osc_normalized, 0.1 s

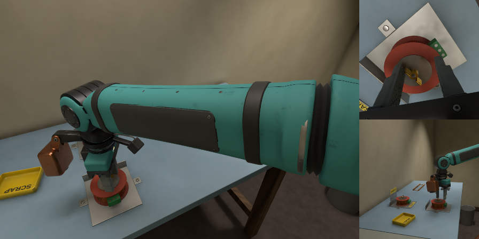R 526 266 71, 0 1 -100, -90 44 0, 44. Camera 146 277 506, 71 -40 -58, -49 -87 0

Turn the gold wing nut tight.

[-0.040, 0.018, -0.001, -0.002, 0.001, 0.009, 0.20]
